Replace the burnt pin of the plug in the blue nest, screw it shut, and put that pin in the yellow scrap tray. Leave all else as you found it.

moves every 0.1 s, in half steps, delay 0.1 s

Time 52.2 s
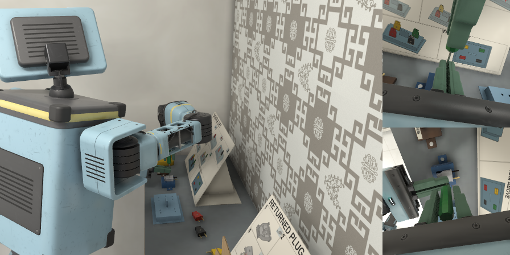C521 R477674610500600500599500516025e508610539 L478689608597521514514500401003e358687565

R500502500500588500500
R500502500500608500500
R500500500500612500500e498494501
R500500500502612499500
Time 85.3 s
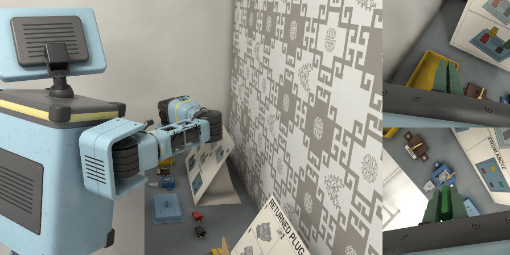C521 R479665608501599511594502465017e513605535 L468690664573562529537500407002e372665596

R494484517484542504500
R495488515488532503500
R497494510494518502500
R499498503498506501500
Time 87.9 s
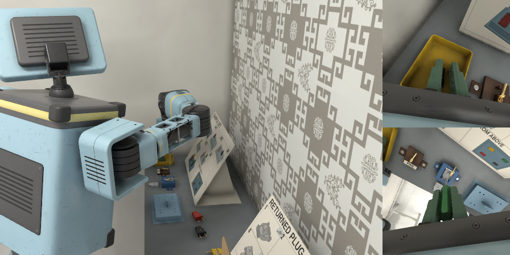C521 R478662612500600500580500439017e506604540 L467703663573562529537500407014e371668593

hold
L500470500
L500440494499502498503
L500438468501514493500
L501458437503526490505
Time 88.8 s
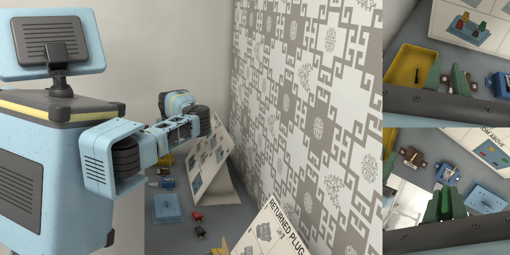C521 R478662612500600500580500440017e506604540 L467691646583554514517500401019e363673590

L505512464499502498500
hold
hold
hold
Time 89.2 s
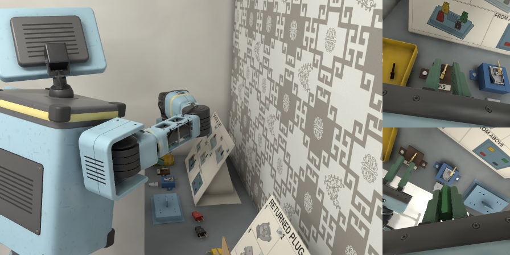C521 R478662612500600500580500440017e506604540 L468694637584553512514500401019e361677585

hold
L514508498501514502496
L527514498501528502494
L527516498500530500500
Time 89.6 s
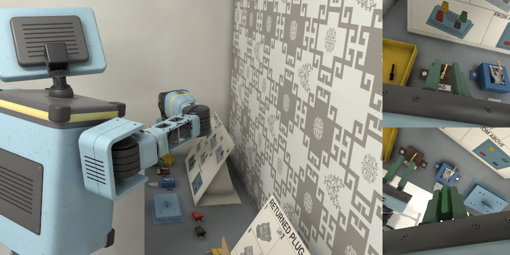C521 R478662612500600500580500439017e506604540 L470695637584553506507500400013e364674589

L523518497500524500500
L513518499500512500500
L504518499500504500500
hold
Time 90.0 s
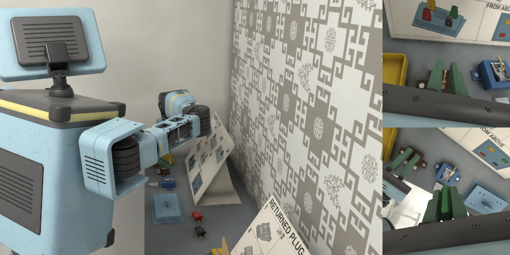C521 R478662612500600500580500440017e506604540 L474699636584553494492500400013e368670591

L500504500
L501500502500500500487
L500500500
hold
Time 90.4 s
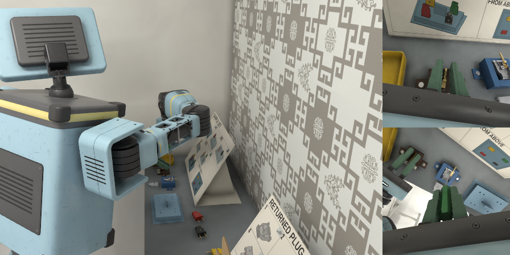C521 R478662612500600500580500440017e506604540 L474700636584553493492500400011e369670591

hold
hold
hold
L500480500
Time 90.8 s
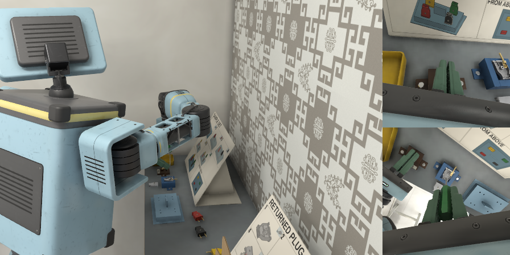C521 R478662612500600500580500440017e506604540 L474700636584553493492500400002e368671591

L498460494500498500500
L493466466500492500500e477520481
L486486432500488500500e462542455
L483496414500484500500e456550440
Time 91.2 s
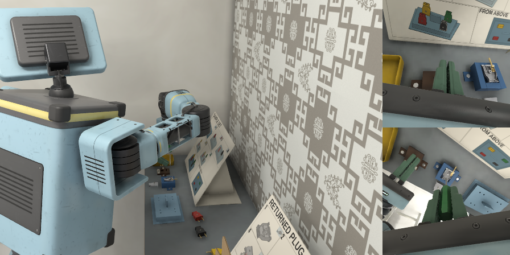C521 R478662612500600500580500440017e506604540 L473694629585553498497500400002e363675587

L481500411500482500500e462548431
L482504419499484498500
L486504432499486498500
L493502462498492501500
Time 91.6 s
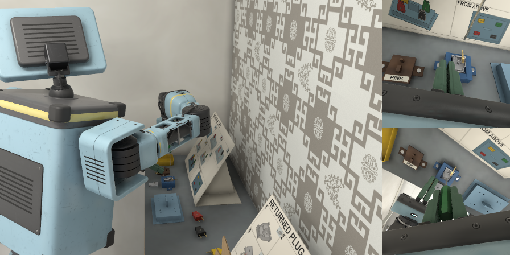C521 R478662612500600500580500439017e506604540 L469694613585553508509500400002e357682576

L499500487
L500500500500500500500
hold
L504502500
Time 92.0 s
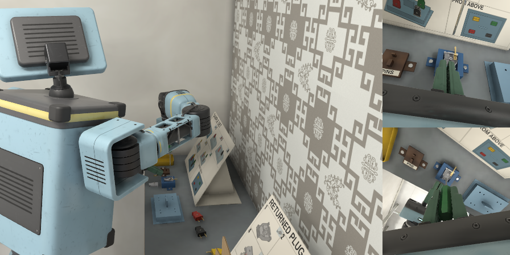C521 R478662612500600500580500439017e506604540 L469694610584553510511500401002e356684571

L529500503500498500500
L557500507500494500500
L568500509500492500500
L566500508500494500500
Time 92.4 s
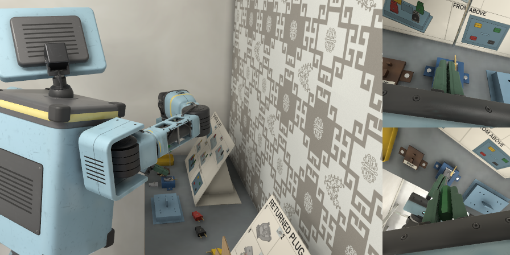C521 R478662612500600500580500440017e506604540 L477694611584553512514500401002e362684571

L545506506500496500500
L523514504
L507516501500498500500
L500514500
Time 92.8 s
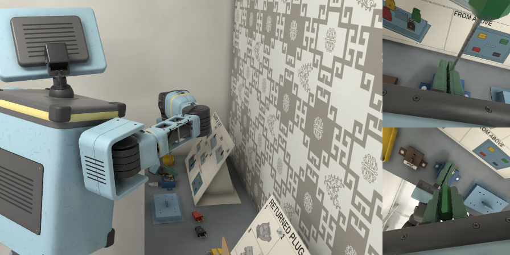C521 R478662612500600500580500440017e506604540 L486696612584553514516500401002e372681571

L500508500
L500506500500500500510
L500504500500500500506
hold
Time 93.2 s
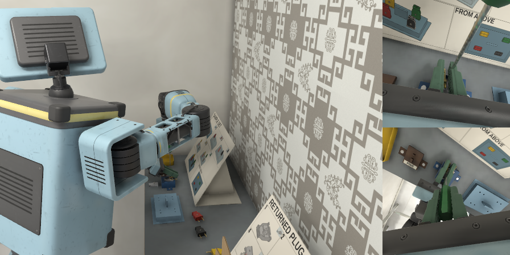C521 R478662612500600500580500440017e506604540 L486697612584553514517500401012e372681571

hold
hold
hold
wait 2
L500486500
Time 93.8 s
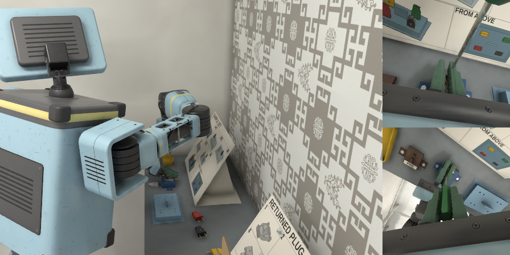C521 R478662612500600500580500440017e506604540 L486697612584553514517500401007e372682571

L500474500
L500480500
L496496500500500500493
L479504496
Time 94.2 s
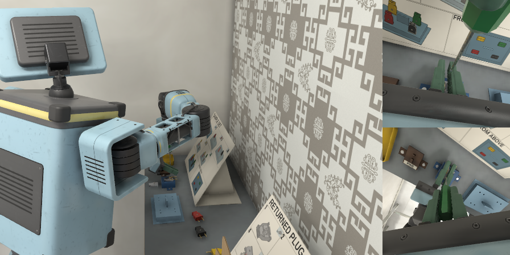C521 R478662612500600500580500439017e506604540 L486693612584553515517500401005e372681572

L467506494
L474508495
L491510499
L501518502
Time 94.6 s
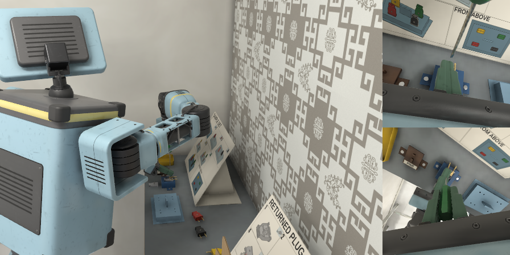C521 R478662612500600500580500439017e506604540 L480695611584553515517500401000e367683570

L501522502
L500516500
L497516499
hold
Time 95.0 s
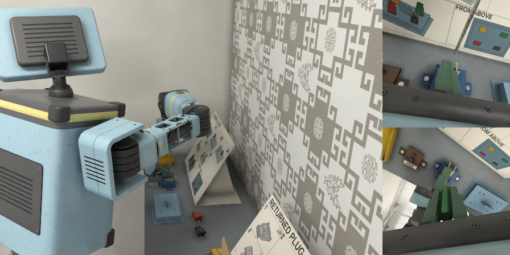C521 R478662612500600500580500440017e506604540 L481696611585551515517500401000e367683570

L497512499
L497496499
L495480498500500504514
L475476493501502497500
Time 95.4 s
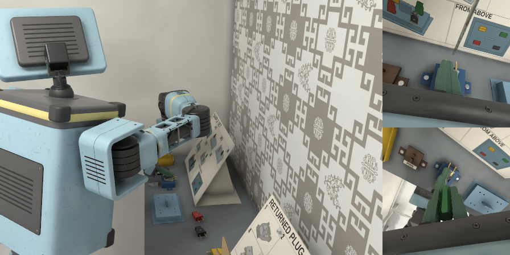C521 R478662612500600500580500440017e506605540 L480696611584552515517500401000e367683570

L454486486500504489524
L439496483501504487500
L438494484503504486515e430514476
L444496484503504486500e433510477
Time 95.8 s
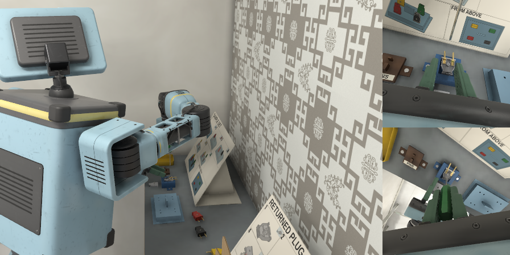C521 R478662612500600500580500440017e506604540 L468692608588545513515500401043e353686567

L451498485501502487500
L471498492
hold
hold
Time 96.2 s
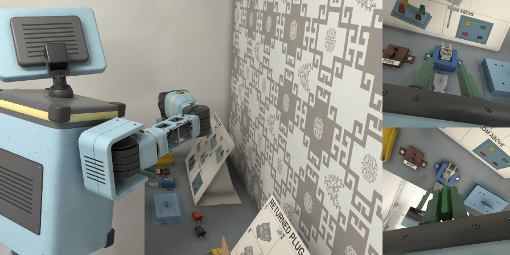C521 R478662612500600500580500439017e506604540 L461692606591539513514500401043e345687564

hold
L524502506500500504486
L548504513498498512470
L562504516497496514500
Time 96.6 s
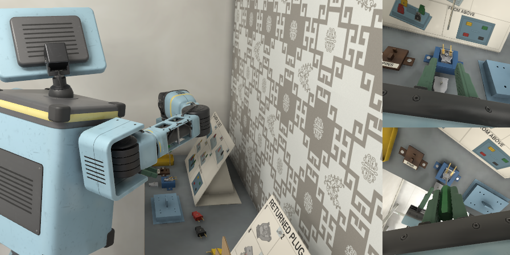C521 R478662612500600500580500440017e506604540 L465692607590541513514500401026e347687565

L562506516498496516481
L558504516499496513500
L548504513498498512500
L529510508499498507500
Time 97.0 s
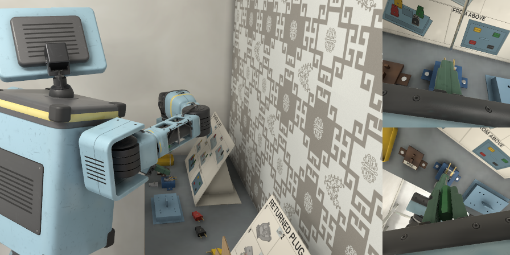C521 R478662612500600500580500440017e506604540 L479693611584552514516500401000e366683570

L510518503
L498528501
L498532501
L498528501
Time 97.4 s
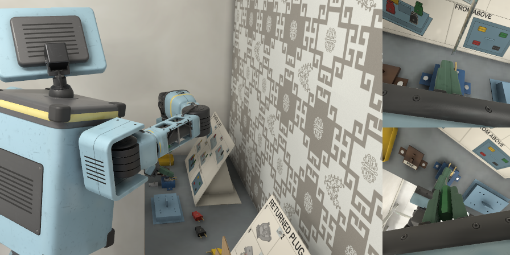C521 R478662612500600500580500440017e506604540 L481696611584552515517500401000e367683570

L496528501
hold
L496524501
L496504501
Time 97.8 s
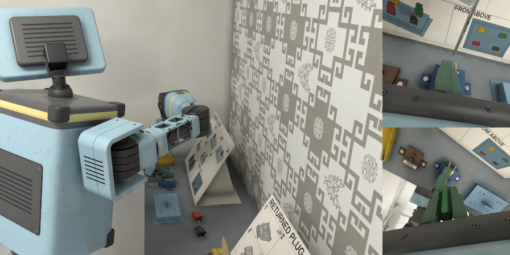C521 R478662612500600500580500439017e506604540 L481696611585550515517500401000e367683569

L493482499499500507514
L474478493500502500500
L452482489503504490530
L439494483501504487500
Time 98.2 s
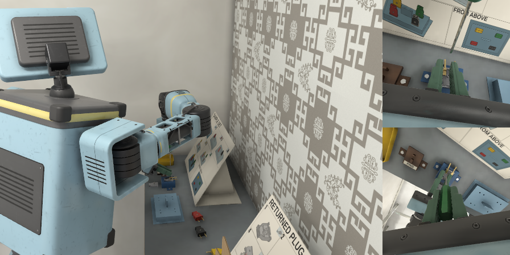C521 R478662612500600500580500440017e506604540 L475693610586549514516500401027e361685569

L437494482502502484516
L442496484503502486500
L451496485502504488500
L471496492
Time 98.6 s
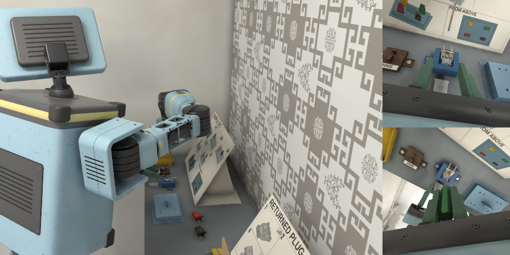C521 R478662612500600500580500440017e506604540 L464692607590541513514501401043e349687566

hold
hold
hold
hold
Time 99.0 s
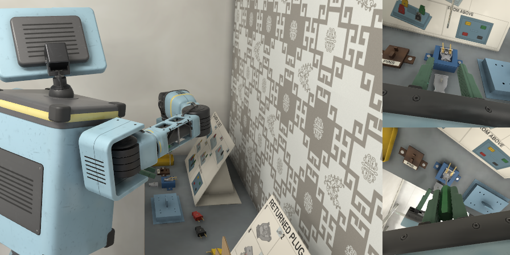C521 R478662612500600500580500439017e506604540 L462692606591539513514500401043e345687565

R503510490509500501500 L520502507484500504487
R504518479516500502500 L543502515467500509472
R507522474519500503500 L558498520460500512500
R507522475519500503500 L562498520460500512486
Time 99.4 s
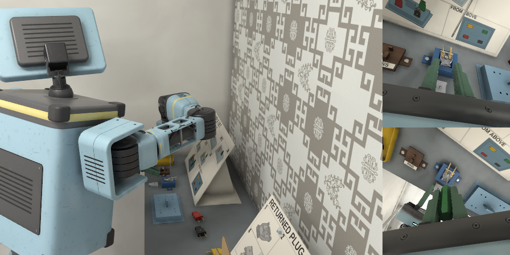C521 R479664609499600508580505440017e511605536 L468692608589544506514485402018e351686568

R506522476519500503500 L566500519469498508500
R503520475519500503500 L566504514481498506500
R505520474519500503500 L553512509491500504500
R506518476518500501500 L536520505
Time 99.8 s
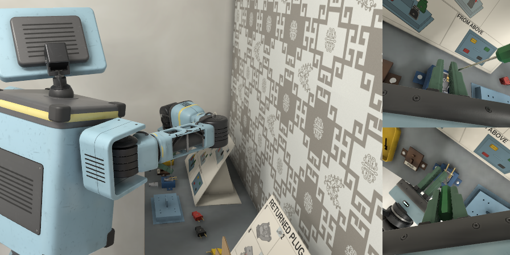C521 R480669604497597523579516441017e520608527 L482692612587550496515466407011e368681575

R503512486512500502500 L516526502
L503524503e507504491
L499516503
L500506500500500500489
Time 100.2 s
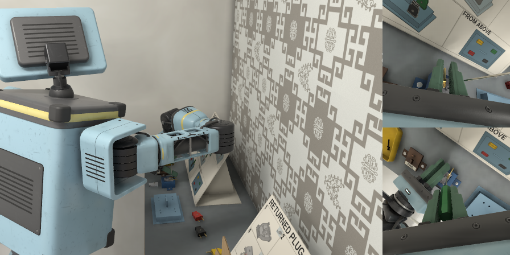C521 R480671601496596529579521442017e525611521 L485698613587550496515465407011e373680575

hold
hold
hold
hold
hold
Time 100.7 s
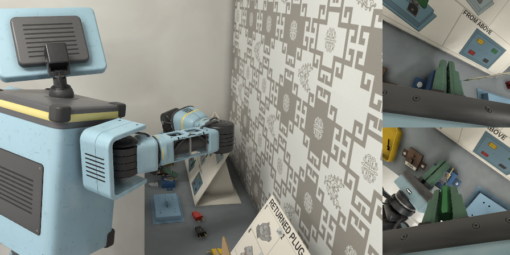C521 R481671601496596529579521442017e525611521 L485698612587550496516465407002e373680575

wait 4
R499518507
R498534512
R498534512
R499522509
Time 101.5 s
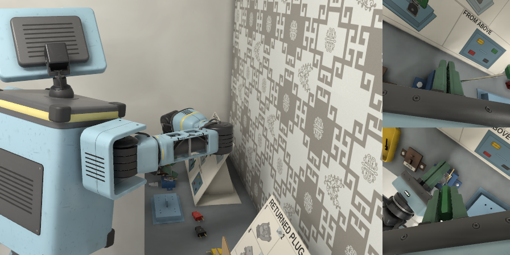C521 R480675603496596529579521442017e524613522 L485698612587550496516465407002e373680575

R500518504e494500507
R500516504e496500506
R500510504
R499508503
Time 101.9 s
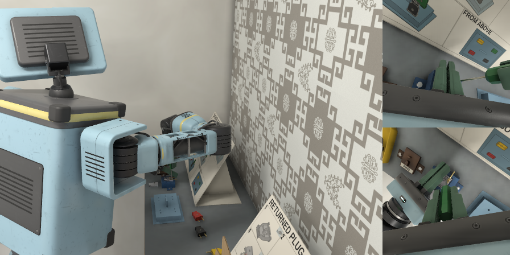C521 R480679604496596529579521442017e523614523 L485698612587550496515465407002e373680575

R499510503 L498498501
R499512503 L498494501
R499514503 L500492500
R501516502 L501494502
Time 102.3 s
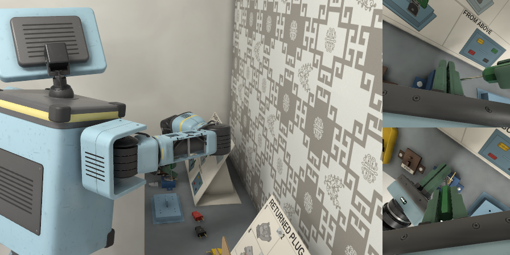C521 R480679605496595530579521442017e522614524 L485697612587550496516466407002e373680575

R501518502 L501494502
L501492504
L501492504
L501492502
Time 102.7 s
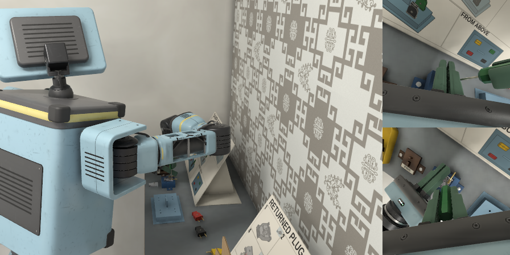C521 R480679605496595530579521443017e523614524 L485696612587550496516466407002e373679576

hold
hold
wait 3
L504498505
hold
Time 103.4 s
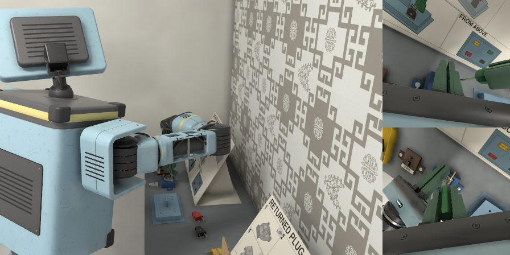C521 R480679605496595530579521443017e523614524 L485695612587550496516466407002e373679576

L501500504
hold
hold
R499508498
R500498496
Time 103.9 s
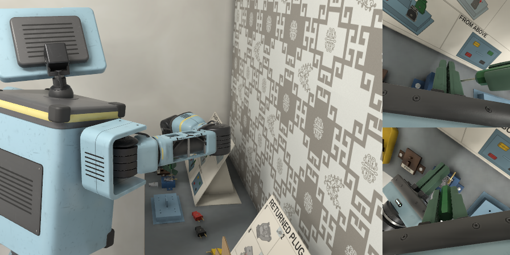C521 R480679605496595530579521443017e523614524 L485695612587550496515466407002e373679576

R501486493 L501504502500502500500
R501476491 L502506499502504499500
R501474491 L501508497500504500500
R501478491 L499510498500504500500
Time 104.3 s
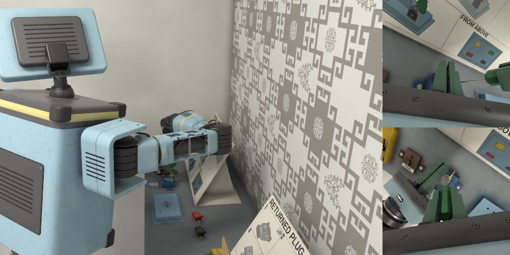C521 R480676603496596529579521443017e524613523 L486695613587550495514466407002e373679576

R500478494 L499508498
R500480494
R500488496
hold
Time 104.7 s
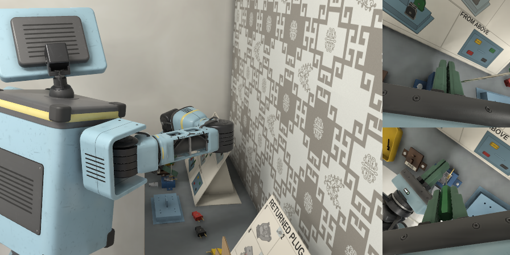C521 R480671602496596529579521443017e525610521 L486696613587550493512466407002e373679577

hold
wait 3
L499502498
L499502496
L499502498
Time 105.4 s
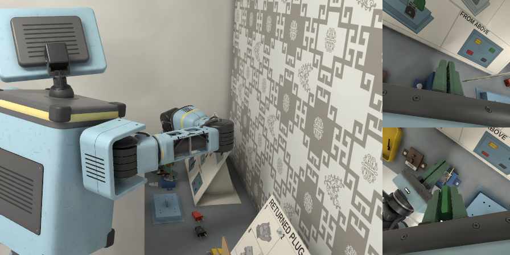C521 R480671602496596529579521442017e525610521 L486697612587550493512466407002e373679576

hold
hold
L500502500
L500504500
L500506500
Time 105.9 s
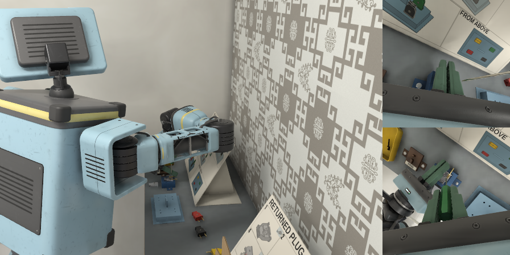C521 R480671602496596529579521442017e525610521 L485697612587550493512466407002e373679576

hold
hold
L499506498499500503510
hold
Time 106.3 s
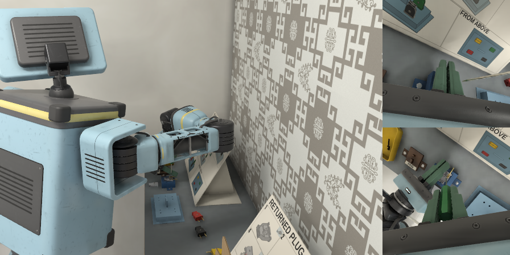C521 R480671601496596529579521442017e525610521 L485697612587549493512466407002e373679576

L500504500500502500500
hold
hold
L498496501
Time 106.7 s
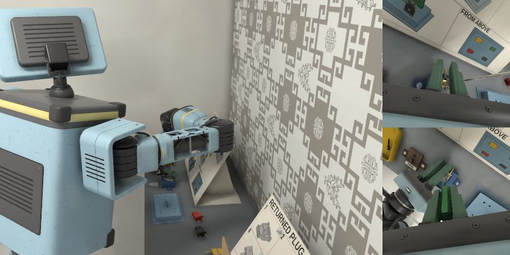C521 R480671602496596529579521442017e525610521 L486697612586550493512466407012e373679577

L499492503
L500488504
L500486504
L500490504
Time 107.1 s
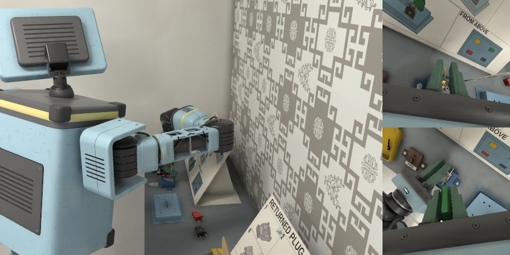C521 R480671602496596529579521442017e525610521 L485696613586550493512466407012e373679577

hold
L500500500
hold
R499496503497500499500
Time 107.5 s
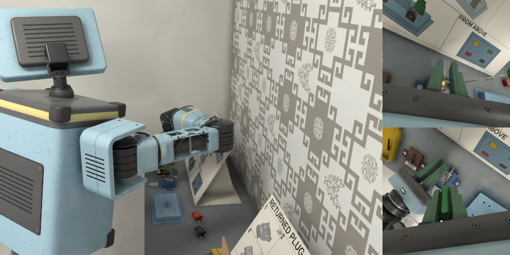C521 R480671602496596529579521442017e525610521 L485695613586550493512466407012e373678578

R496482523483500496500
R492468544468500496500 L497500499503500501495
R488460550462500496500 L490498497520500503500
R488462546464500495500 L482498492538500504490
